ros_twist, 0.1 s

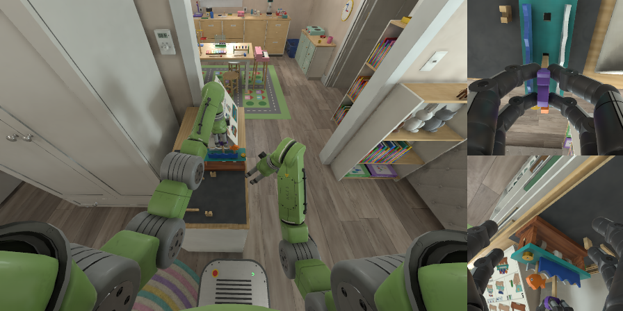R 505 -108 163, 34 24 -91, -71 70 -8, 100, tips 18 -58 147, 18 58 147, -18 58 147, -18 -58 147. L 647 60 194, -2 -8 -100, 100 4 -3, 5, tips 18 9 145, 18 -12 146, -18 -13 145, -18 9 146. Base. Camera 121 -10 754, 62 2 -78, 2 -100 -1

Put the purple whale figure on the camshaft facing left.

right_twist: {linear: {x: 0.000, y: 0.000, z: 0.000}, angular: {x: 0.00, y: 0.00, z: 0.00}}
right_gripper: {position: 0.100}
right_thumb: {thumb_x: 0.000, thumb_y: 0.000, thumb_z: 0.000}
right_index: {index_x: 0.000, index_y: 0.000, index_z: 0.000}
right_middle: {middle_x: 0.000, middle_y: 0.000, middle_z: 0.000}
right_ring: {ring_x: 0.000, ring_y: 0.000, ring_z: 0.000}
left_twist: {linear: {x: 0.002, y: 0.000, z: -0.015}, angular: {x: 0.00, y: 0.00, z: 0.00}}
left_gripper: {position: 0.000}
left_thumb: {thumb_x: 0.000, thumb_y: 0.000, thumb_z: 0.000}
left_index: {index_x: 0.000, index_y: 0.000, index_z: 0.000}
left_middle: {middle_x: 0.000, middle_y: 0.000, middle_z: 0.000}
left_ring: {ring_x: 0.000, ring_y: 0.000, ring_z: 0.000}
cmd_vel: {linear: {x: 0.000, y: 0.000}, angular: {z: 0.00}}
